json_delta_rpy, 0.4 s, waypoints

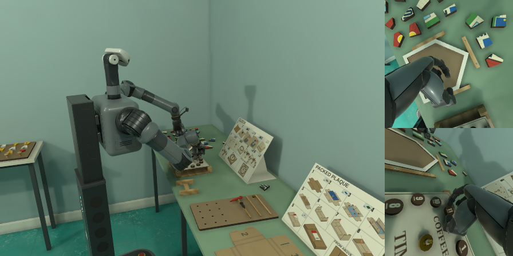R 577 120 39, 3 3 -100, 83 56 4, 10, tips 16 28 107, 26 65 109, 6 45 63, -14 42 56. L 600 355 108, 8 -70 -71, -8 -71 70, 14, tips 17 -25 107, 26 -68 109, 6 -44 74, -13 -40 67. Base. Camera -291 -1381 830, 46 83 -32, 87 -49 -2

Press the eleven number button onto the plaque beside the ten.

{"right": {"position": {"x": 1.0, "y": -0.8, "z": 8.4}, "rotation": {"roll": -0.1, "pitch": -0.5, "yaw": -0.1}, "grip": 0.16, "thumb": {"thumb_x": -0.1, "thumb_y": -3.5, "thumb_z": 0.4}, "index": {"index_x": 0.1, "index_y": 2.7, "index_z": 0.0}, "middle": {"middle_x": 0.0, "middle_y": 0.0, "middle_z": -0.1}, "ring": {"ring_x": 0.1, "ring_y": 0.0, "ring_z": -0.1}}, "left": {"position": {"x": 1.1, "y": 0.2, "z": -0.6}, "thumb": {"thumb_x": 0.8, "thumb_y": -0.1, "thumb_z": 0.0}, "index": {"index_x": -0.3, "index_y": 0.7, "index_z": 0.0}, "middle": {"middle_x": 0.0, "middle_y": -0.1, "middle_z": -0.4}, "ring": {"ring_x": 0.0, "ring_y": 0.0, "ring_z": 0.1}}, "base": {"forward": 0.0, "left": -0.2, "turn_left": 0.0}}
